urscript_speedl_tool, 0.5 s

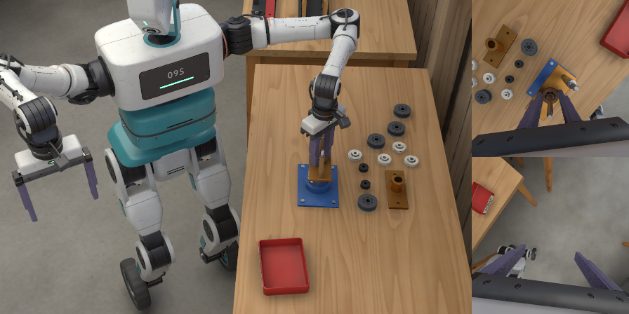R -404 1108 983, 0 100 0, -89 0 -45, 128. L 212 1358 1368, 0 100 0, -76 1 -65, 40. Camera 2301, -2 70 71, 100 2 0

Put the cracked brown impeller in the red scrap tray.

speedl(in_tool([0.000, 0.000, 0.000, 0.00, 0.00, 0.00]), a=5) # right
rq_move(0) # right
speedl(in_tool([0.002, 0.001, -0.179, 0.00, 0.00, 0.00]), a=5) # left
rq_move(184) # left
